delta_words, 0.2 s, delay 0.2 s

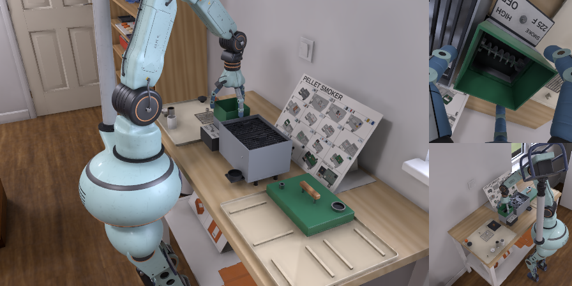R 62 608 1345, 0 100 1, -42 -1 91, 131, tips 0 -73 147, 63 37 147, -64 37 147. Base. Camera 786, 0 50 87, 100 1 0

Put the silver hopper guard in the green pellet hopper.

R left 2 up 25 away 5 open 1t500500500i500500500m500500500 B500500500
